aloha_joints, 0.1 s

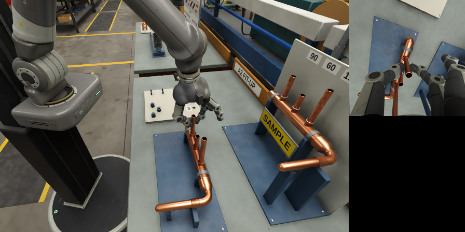R joints -1 20 -2 113 -7 49 -52, 572 7 147, 10 6 -99, 83 55 11, 8, tips 0 -16 175, 30 95 176, 0 16 177, -30 94 176. Torso joints 736. Camera 597 -474 587, -14 74 -66, 98 18 -1
[-0.015, 0.346, -0.040, 1.966, -0.116, 0.856, -0.907, 0.05, 0.000, -0.016, 0.175, 0.030, 0.095, 0.176, 0.000, 0.016, 0.177, -0.030, 0.094, 0.176, 0.736]

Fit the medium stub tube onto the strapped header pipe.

[-0.014, 0.364, -0.038, 1.972, -0.107, 0.829, -0.902, 0.00, 0.000, 0.010, 0.160, 0.030, 0.095, 0.176, 0.000, -0.025, 0.152, -0.030, 0.094, 0.176, 0.736]
